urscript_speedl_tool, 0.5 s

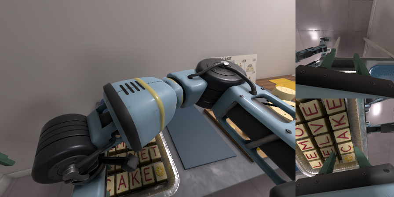R -118 355 76, 0 100 1, 23 1 -97, 52. L -378 300 71, 0 100 1, -3 -1 100, 50. Base. Head -10 38. Camera 454, 0 62 78, 100 0 0

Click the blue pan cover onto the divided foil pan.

speedl(in_tool([0.213, -0.073, -0.059, 0.00, 0.01, 0.00]), a=5) # right
rq_move(141) # right
speedl(in_tool([-0.159, 0.046, 0.022, 0.00, 0.01, -0.26]), a=5) # left
rq_move(140) # left
set_base([0.000, 0.000, 0.000])
set_head([0.00, 0.00])
